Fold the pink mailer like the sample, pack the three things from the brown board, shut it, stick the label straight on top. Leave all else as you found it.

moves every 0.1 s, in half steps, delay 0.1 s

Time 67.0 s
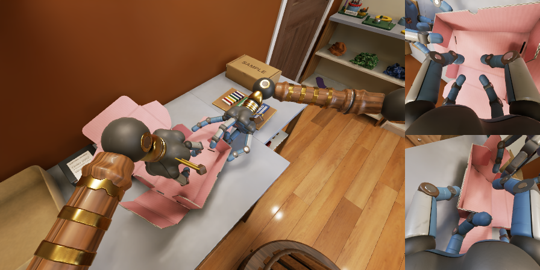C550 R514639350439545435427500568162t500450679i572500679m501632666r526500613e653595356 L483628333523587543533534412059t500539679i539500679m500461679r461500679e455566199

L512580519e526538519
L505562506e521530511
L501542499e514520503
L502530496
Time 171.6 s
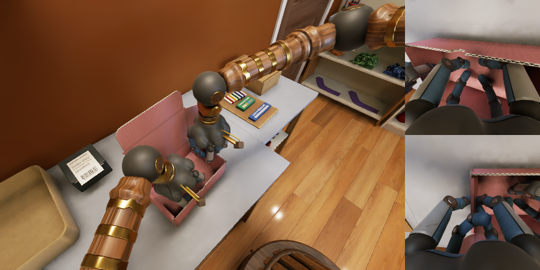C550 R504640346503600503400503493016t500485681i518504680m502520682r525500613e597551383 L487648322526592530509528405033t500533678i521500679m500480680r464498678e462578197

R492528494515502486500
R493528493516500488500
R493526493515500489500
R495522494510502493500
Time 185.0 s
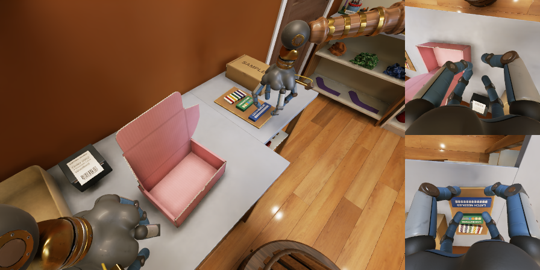C550 R573634405500600500400500498081t500450679i550500679m500550679r450500679e673540387 L465614276523594526510524404035t500542681i513500679m500487679r451501683e461559155

hold
R488512511
R476528524
R470534530500502500500
R473532527
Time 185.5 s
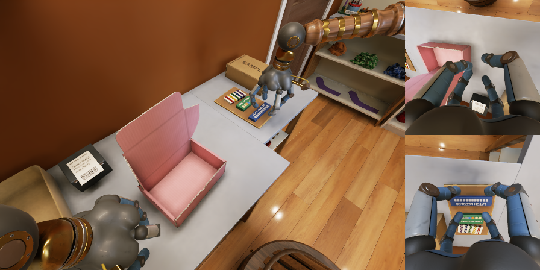C550 R570637407500600500400500498081t500450679i550500679m500550679r450500679e669542387 L465614276523594526510524404035t500542681i513500679m500487679r451501683e461559155

R485532516
R496532504e483514499
R501532499e490514498
R503532497e492516497
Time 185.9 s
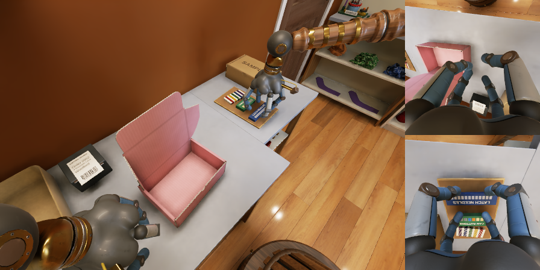C550 R566644412500600499400500499081t500450679i550500679m500550679r450500679e664546388 L465614276523594526510524404035t500542681i513500679m500487679r451501683e461559154

R501520499
hold
hold
Rt500500499
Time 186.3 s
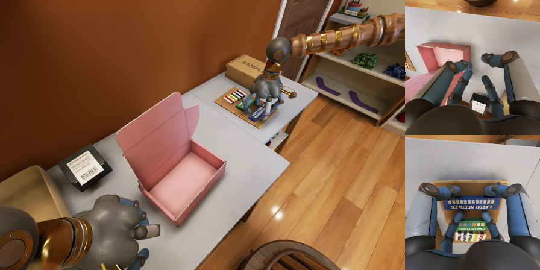C550 R566649412500600500400500499080t500450679i550500679m500550679r450500679e663548387 L465614276523594526510524404035t500542681i513500679m500487679r451501683e461559154

Rt500504499i497500500m500497500r502500500
Rt500506500i495500500m500495500r505500500
Rt500504500
Rt500504500i495500500m500495500r505500500
Rt500505500i495500500m500495500r505500500
Ri495500500m500495500r505500500
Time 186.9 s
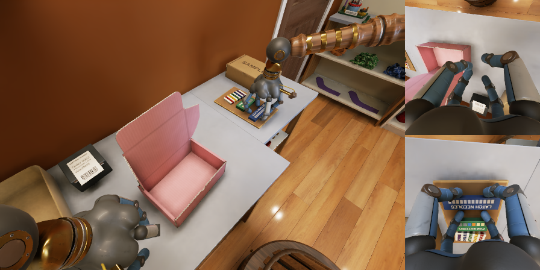C550 R566649412500600500400500499071t500455679i545500679m500545679r455500679e663548387 L465614276523594526510524404035t500542681i513500679m500487679r451501683e461559154

Rt500504500i495500500m500495500r505500500
Rt500505500i495500500m500495500r505500500
Rt500505500i495500500m500495500r505500500
Rt500505500i495500500m500495500r505500500
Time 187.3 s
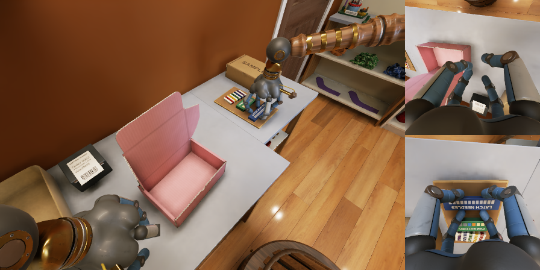C550 R566649412500600500400500499059t500461679i540500679m500540679r460500679e663548387 L465614276523594526510524404035t500542681i513500679m500487679r451501683e461559155

Rt500499500i495500500m500495500r499500500
Rt500502499i497500499m500497499r503500499
Rt500506497i492500496m500491496r509500496
Rt500511496i487501494m501487494r515500494
Rt500511496i486501494m501486494r515499494
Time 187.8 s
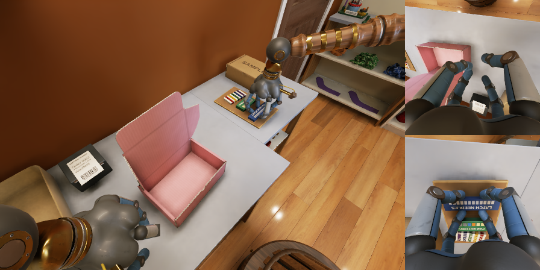C550 R566649412500600500400500499053t500464678i536499678m499536678r463500678e663548387 L465614276523594526510524404035t500542681i513500679m500487679r451501683e461559155

hold
Ri488501495
hold
Ri488502495r512497495
R500494497
R500468497
R501438499
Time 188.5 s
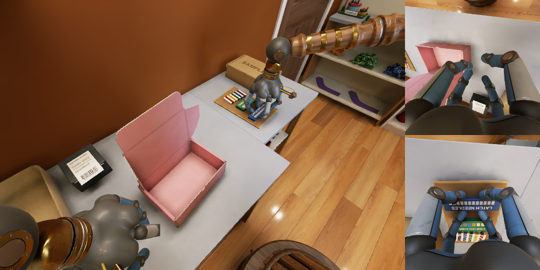C550 R566648411500600500400500499050t500465678i535499678m499535678r465501678e663548387 L465614276523594526510524404035t500542681i513500679m500487679r451501683e461559154

R499414496
R492404488m502488495r512496495e502452514
R477412472e488454516
R464426455i489503496r512495495e474468516
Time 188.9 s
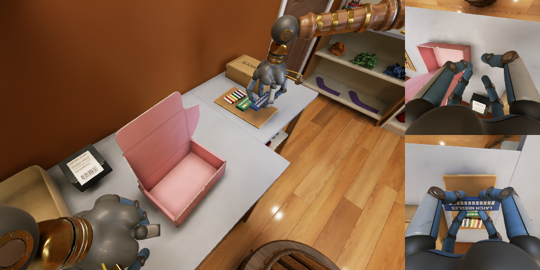C550 R565629410500600501400500499050t500465678i535499678m499535678r465501678e666540389 L465614276523594526510524404035t500542681i513500679m500487679r451501683e461559154

R452452439499498499500e457484515
R442476428e447498513
R437490422500498500500e437508512
R437496419e435514509
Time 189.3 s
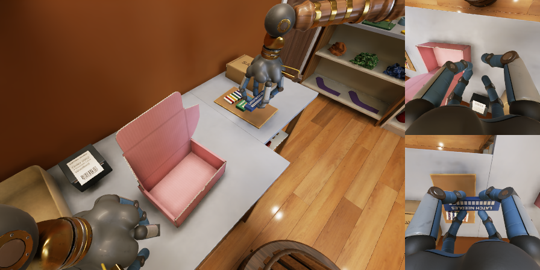C550 R553621396500600500400500498050t500465678i535499678m499535678r464501678e658535392 L465614276523594526510524404035t500542681i513500679m500487679r451501683e461559155

R437498420500498500500e429518506
R435500418499496501500e425514504
R435500418e421512502
R437498422e418512499
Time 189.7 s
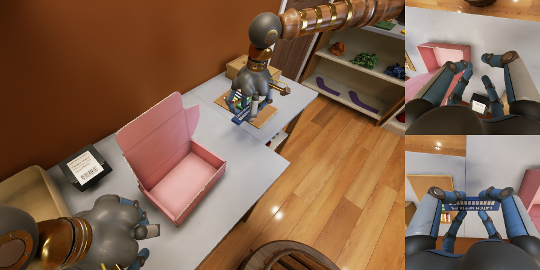C550 R538621379500600500400500496050t500465678i535499678m499535678r464501678e643538394 L465614276523594526510524404035t500542681i513500679m500487679r451501683e461559154

R435498424500498500500i489504495m503488495r512494495e414514495
R432498424e411512492
R432498424499498501500e409514486
R432498424e412512484
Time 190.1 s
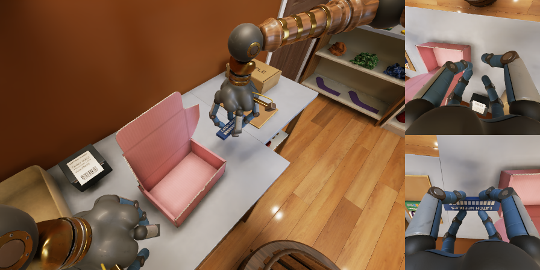C550 R523621362501600500400501495050t500465678i535499678m499535678r464500678e625540393 L465614276523594526510524404035t500542681i513500679m500487679r451501683e461559154

R431498425500498503500e410510479
R432498426e409508475
R432498426499498501500
R432498426
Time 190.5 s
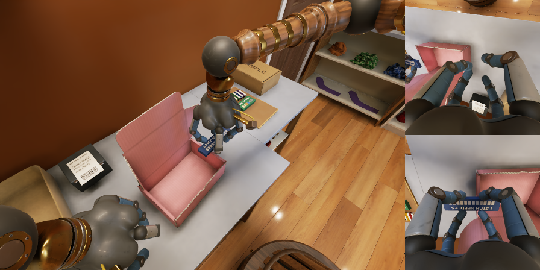C550 R508621345500600500400500494050t500465678i535499678m499535678r464500678e605542389 L465614276523594526510524404035t500542681i513500679m500487679r451501683e461559154

R432498426500498500500i489504496m504488495e411504462
R432498426501498501500e410500458
R438504432500498503500e418504456
R444514442500498503500e434510458
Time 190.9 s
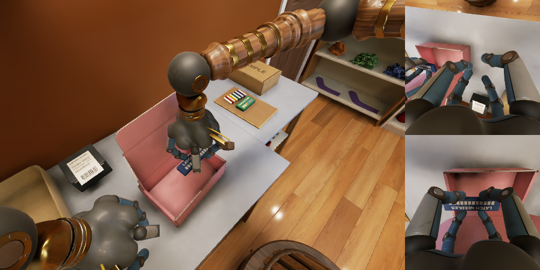C550 R492621329501600500400501493050t500465678i535500678m499535678r464500678e585543381 L465614276523594526510524404035t500542681i513500679m500487679r451501683e461559154

R462532470e458518466
R479548492e480522478
R494536503e495520488
Rm505488496r512493495
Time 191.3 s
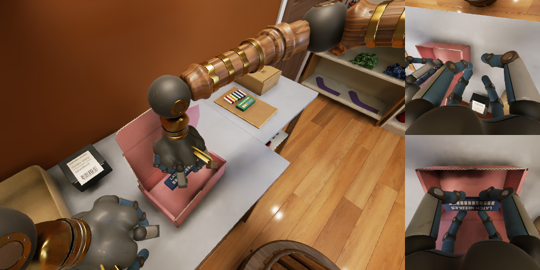C550 R484629323501600500400501492050t500465678i535500678m499535678r464500678e575546373 L465614276523594526510524404035t500542681i513500679m500487679r451501683e461559155

hold
hold
R503498500
hold
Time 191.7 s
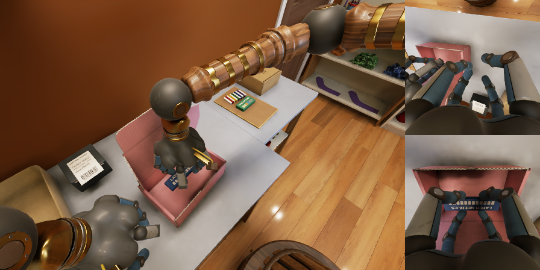C550 R484629323500600500400500492050t500465678i535499678m499535678r464500678e575547373 L465614276523594526510524404035t500542681i513500679m500487679r451501683e461559154

R503498503
R504498504
hold
hold
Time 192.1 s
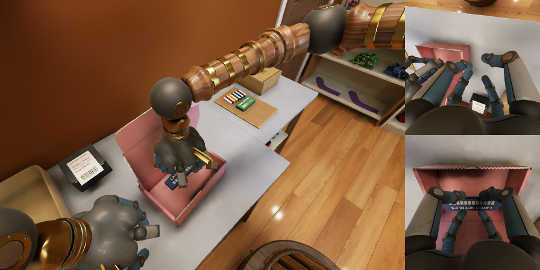C550 R484630324500600500400500492050t500465678i535499678m499535678r464500678e575547373 L465614276523594526510524404035t500542681i513500679m500487679r451501683e461559154

hold
R501520499
R501544501
R501556501
R501556501t499510496i489505496m506488495r512492495e495522486
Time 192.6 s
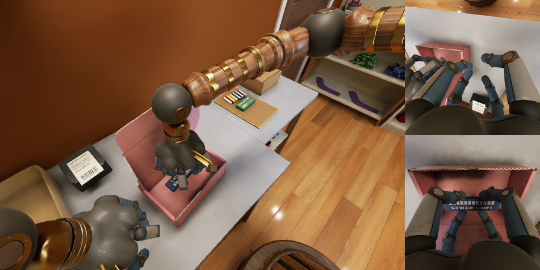C550 R484635324500600500400500492050t500465678i535499678m499535678r464500678e575550372 L465614276523594526510524404035t500542681i513500679m500487679r451501683e461559154

R503554500
R503548500
R503538500
R503524500
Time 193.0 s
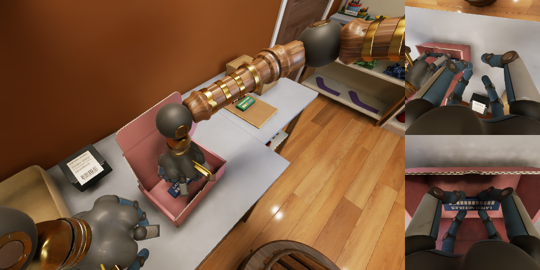C550 R483647324500600500400500492050t500465678i535499678m499535678r464500678e575555369 L465614276523594526510524404035t500542681i513500679m500487679r451501683e461559154

R504510499
R503502500
hold
hold
Rt500505498i494503498m503494498r506496498
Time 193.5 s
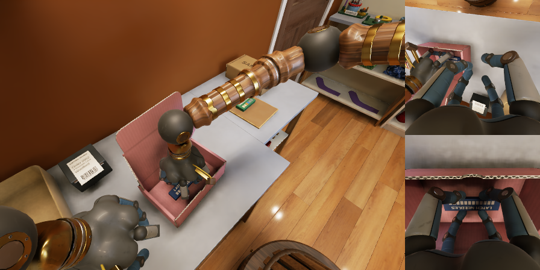C550 R484650324500600500400500492050t500465678i535499678m499535678r464500678e576557368 L465614276523594526510524404035t500542681i513500679m500487679r451501683e461559154

Rt500500499i499500500m500499500r501500500
Rt500499500i501500500m500501500r499500500
Rt500498500i502500500m500502500r498500500
Rt500498500i503501500m501503500
Rr498499500
Rt500498500
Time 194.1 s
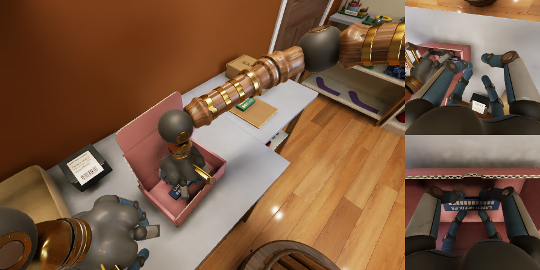C550 R484650324500600500400500492055t500463678i537499678m499537678r462501678e576557368 L465614276523594526510524404035t500542681i513500679m500487679r451501683e461559154

Ri502501500m501502500
Rr499498499
hold
Rr500499500
Ri500501500
Ri499500500r500501500
R503474500m500499500
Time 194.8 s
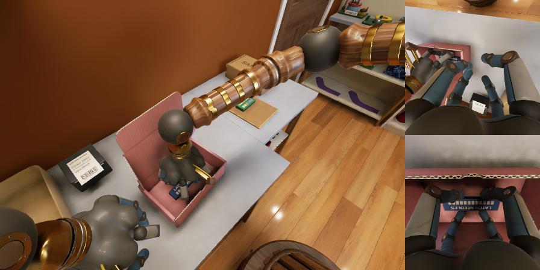C550 R484650324500600500400500492058t500461678i539500678m500539678r461499678e576557368 L465614276523594526510524404035t500542681i513500679m500487679r451501683e461559154

R503430500e492464515
R504400499i501500500m500500501
R507392496r500500501
R518406502t500499500m500502500e506460521
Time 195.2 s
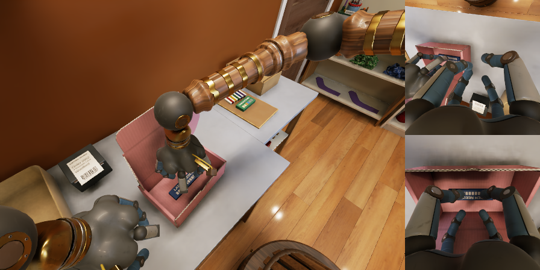C550 R484635324499600500400499492058t500461678i539500678m500539679r461500678e576551372 L465614276523594526510524404035t500542681i513500679m500487679r451501683e461559154

R538430517i501500501m500501500e524466529
R540458520t500499501
R524484511
Rr499500500
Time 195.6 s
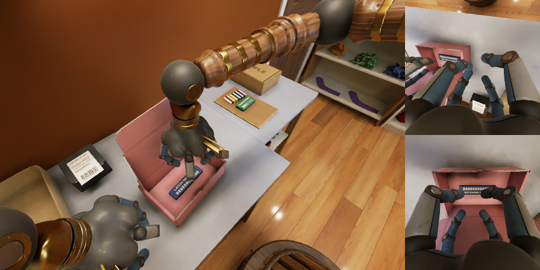C550 R490622327499600500400499492060t500460679i540500679m500540679r460500679e581544378 L465614276523594526510525404035t500542681i513500679m500487679r451501683e461559154

hold
R501498499
hold
hold
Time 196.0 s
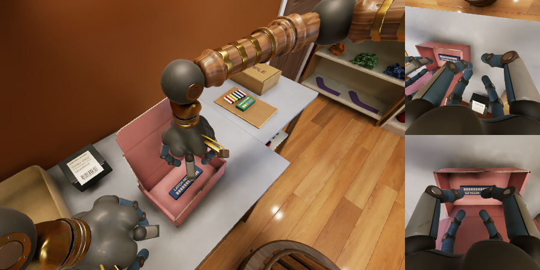C550 R490622327500600500400500492061t500460679i540500679m500540679r460500679e581544378 L465614276523594526510524404035t500542681i513500679m500487679r451501683e461559154

R506496500
hold
hold
hold
R533498532t500495500i505500500m500505500r495500500
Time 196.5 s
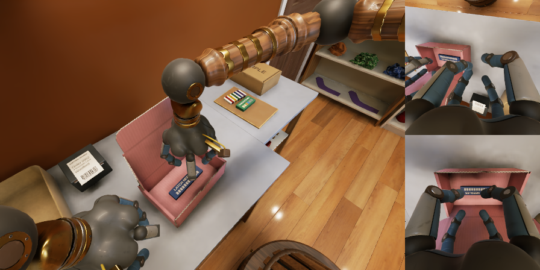C550 R490622327500600500400500492061t500460679i540500679m500540679r460500679e581544378 L465614276523594526510524404035t500542681i513500679m500487679r451501683e461559154

R564498566t500489500i511500500m500511500r490500500e569498537
R579496583500502500500t500486500i514500500m500514500r486500500e589494543
R579496580e586492538
R576496577e586494532
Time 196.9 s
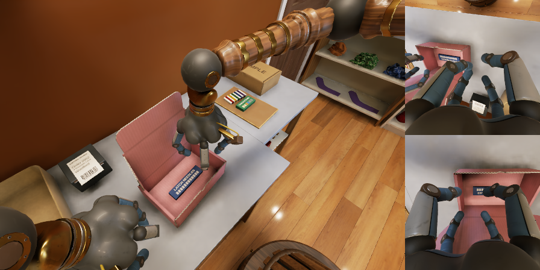C550 R501621338500600500400500492079t500450679i549500679m500548679r451500679e595543385 L465614276523594526510525404035t500542681i513500679m500487679r451501683e461559154

R573498577499502499500e587496526
R572498578e585492522
R572496578e584492518
R570498579501502499500e581490515
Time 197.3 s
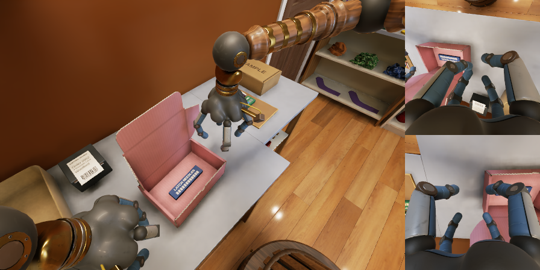C550 R517621355500600500400500493090t500445679i554500679m500554679r445500679e615542391 L465614276523594526510525404035t500542681i513500679m500487679r451501683e461559154

R569500581e577490510
R566500583e575488507
R561502588500502500500e569486504
R557504589
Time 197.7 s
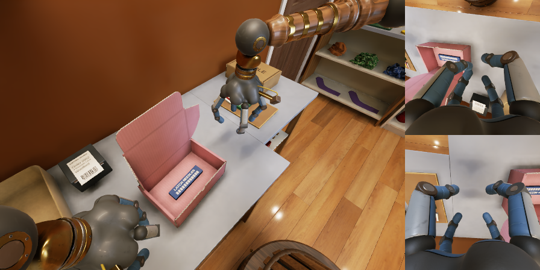C550 R532621373500600500400500494090t500445679i555500679m500554679r445500679e634539394 L465614276523594526510525404035t500542681i513500679m500487679r451501683e461559154

R556504590
R554504591501502499500
R553504590e540488499
R552512588e536490497
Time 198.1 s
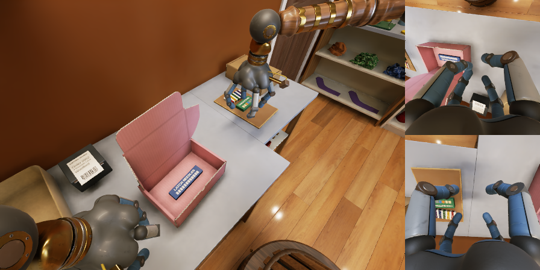C550 R544622394500600500400500495090t500445679i555500679m500554679r445500679e648538393 L465614276523594526510524404035t500542681i513500679m500487679r451501683e461559154

R547524584500502500500e530502494
R545546575e517518492
R540558564e509524492
R524538538503502500500
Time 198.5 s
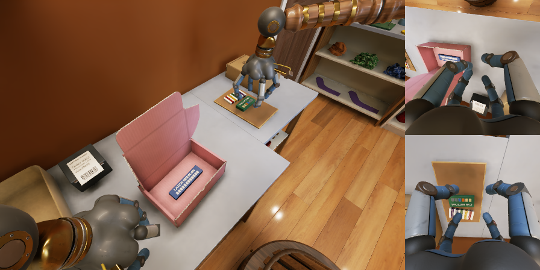C550 R555628412500600499400500496090t500445679i555500679m500554679r445500679e655538392 L465614276523594526510524404035t500542681i513500679m500487679r451501683e461559154

hold
hold
hold
hold
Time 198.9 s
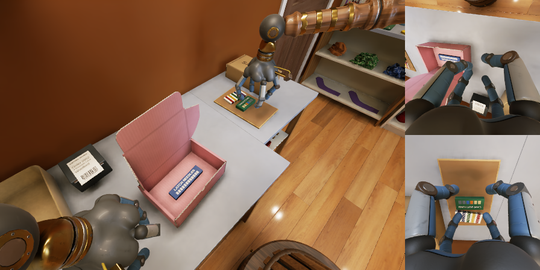C550 R558633418500600500400500497090t500445679i555500679m500554679r445500679e657540391 L465614276523594526510524404035t500542681i513500679m500487679r451501683e461559154

hold
R500500497
R499500496
hold
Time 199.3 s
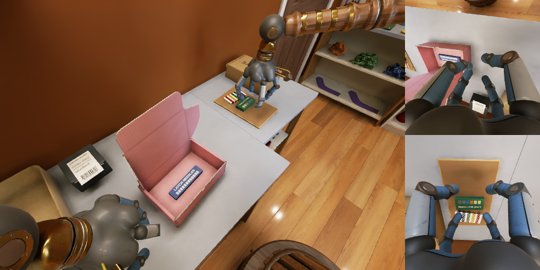C550 R557634417500600500400500497090t500445679i555500679m500554679r445500679e656540391 L465614276523594526510524404035t500542681i513500679m500487679r451501683e461559154

hold
hold
R491512514
R482528528
R479534533
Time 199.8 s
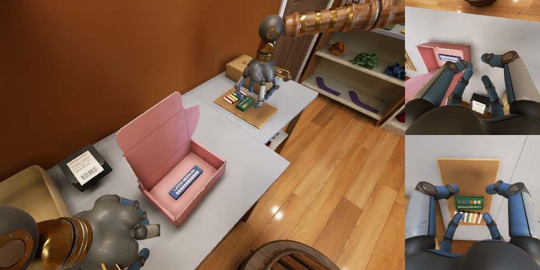C550 R556635418500600500400500497090t500445679i555500679m500554679r445500679e655541391 L465614276523594526510524404035t500542681i513500679m500487679r451501683e461559154

R480532532
R487526518
R498522504
R504520499
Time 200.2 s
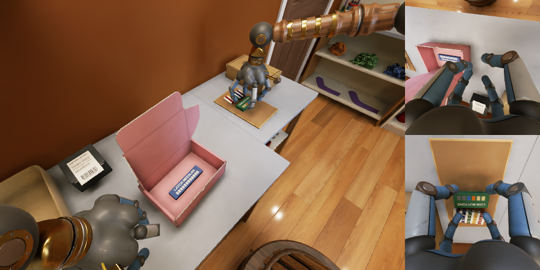C550 R552642425500600499400500497090t500445679i555500679m500554679r445500679e648545391 L465614276523594526510524404035t500542681i513500679m500487679r451501683e461559154

R501520499e489506500
R496512501
R494504505
R494502505
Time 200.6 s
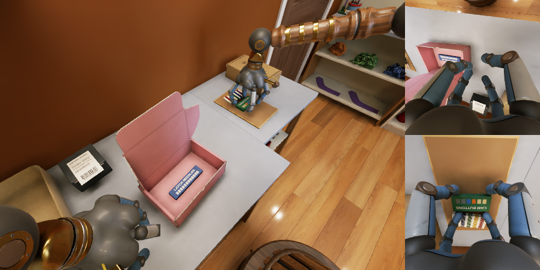C550 R552646425500600500400500497090t500445679i555500679m500554679r446500678e646546391 L465614276523594526510524404035t500542681i513500679m500487679r451501683e461559154

R496504504
R500504500r498501501
R503506494r497502502
R503510494r496502502
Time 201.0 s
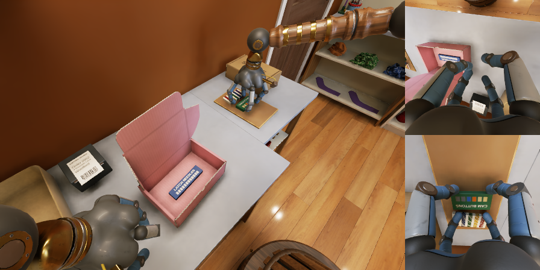C550 R551647426500600500400500497090t500445679i555500679m500554679r448499678e645546391 L465614276523594526510524404035t500542681i513500679m500487679r451501683e461559154

R503512497
R501508499r499500500
hold
hold
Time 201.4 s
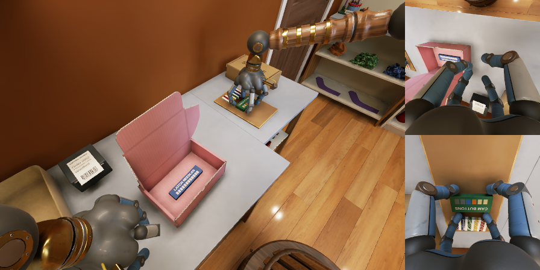C550 R551649426500600500400500497090t500445679i555500679m500554679r445500679e645548391 L465614276523594526510524404035t500542681i513500679m500487679r451501683e461559154

Rt500506500i495500500m500495500r505500500
hold
Rt500506500m500495500
Rt500506500i495500500m500495500r505500500
Rt500506500i495500500m500495500r505500500
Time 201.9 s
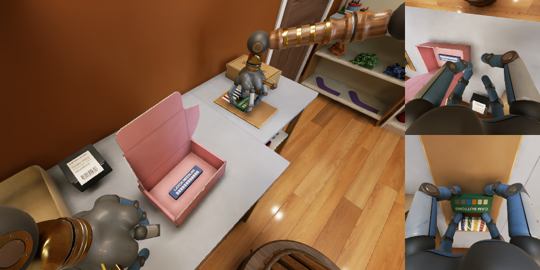C550 R551649426500600500400500497080t500451679i551500679m500550679r448500679e645548391 L465614276523594526510524404035t500542681i513500679m500487679r451501683e461559154

Rt500506500i495500500m500495500r505500500
Rt500506500i495500500m500495500r505500500
Rt500501500i495500500m500495500r506500500
Rt500503499i498500499m500498499r502500499
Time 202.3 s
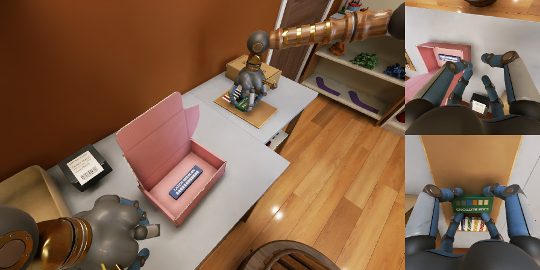C550 R551649426500600500400500497070t500456680i546499679m500545679r452500680e645548391 L465614276523594526510524404035t500542681i513500679m500487679r451501683e461559154

Rt500506497i493501497m500492497r507499497
Rt500511496i488501495m500487495r513500495
Rt500512496i485501495m501484495r516499495
hold
Ri487501496
Rr514498496
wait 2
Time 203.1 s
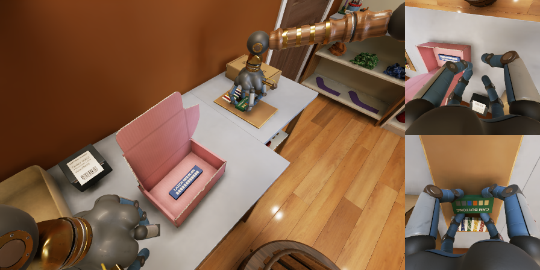C550 R551649426500600500400500497065t500459678i543499678m499543678r455501678e645548391 L465614276523594526510524404035t500542681i513500679m500487679r451501683e461559154

R501468499i488503496
R500434497
R499410493r514497495e509454513
R498404483e508448514
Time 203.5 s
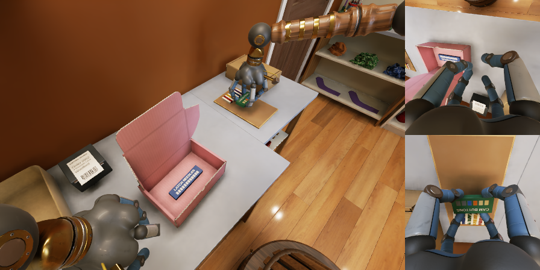C550 R551640425500600500400500497065t500459679i543499678m499543678r455502678e647545392 L465614276523594526510524404035t500542681i513500679m500487679r451501683e461559154

R487410463
R480426440499498499500
R471452421i488504497m502486495r514496496
R466478409e476496503
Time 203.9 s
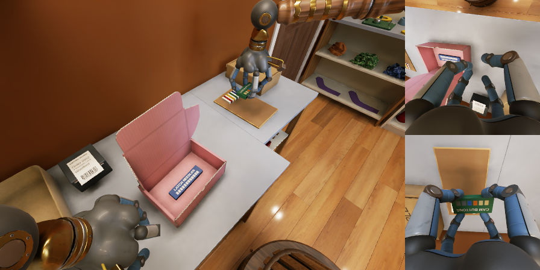C550 R548622416500600501400500497065t500459679i543499678m499543678r455501678e649535394 L465614276523594526510524404035t500542681i513500679m500487679r451501683e461559154

R463494404e472506502
R464498402499498501500e466510501
R465500399e462514500
R465498399e453512499
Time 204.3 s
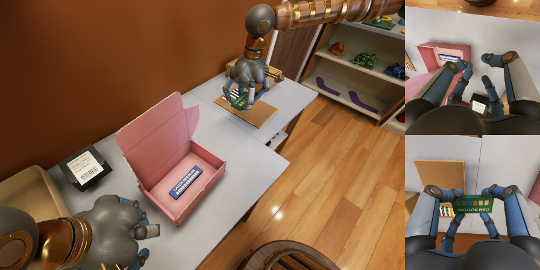C550 R539621395500600501400500496065t500459679i542499678m499543678r455501678e644536394 L465614276523594526510524404035t500542681i513500679m500487679r451501683e461559154

R460498401499498499500e445512499
R457498403e438514497
R451498409e432516494
R447498413499498501500i489504496m503486495r514495495e427516491
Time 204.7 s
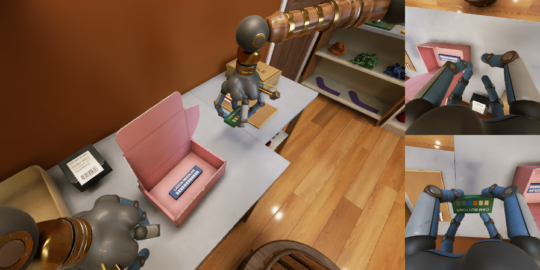C550 R530621373500600500400500495065t500459679i542499678m499543678r455501678e633538394 L465614276523594526510524404035t500542681i513500679m500487679r451501683e461559154

R441498415e418514488
R435500418e409512483
R433500421500498500500e409510481
R431498422e406510475
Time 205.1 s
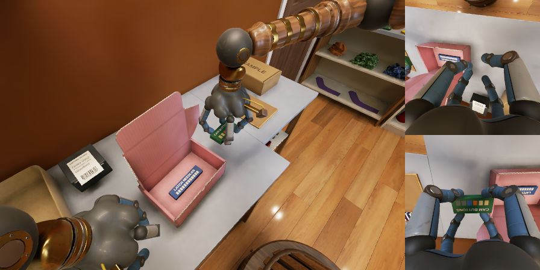C550 R516621355501600500400501494065t500459679i542499678m499543678r455501678e616541392 L465614276523594526510524404035t500542681i513500679m500487679r451501683e461559154

R430498423499498501500e408508471
R431498425e409506466
R432498424500498503500e411506462
R432498424e413506458
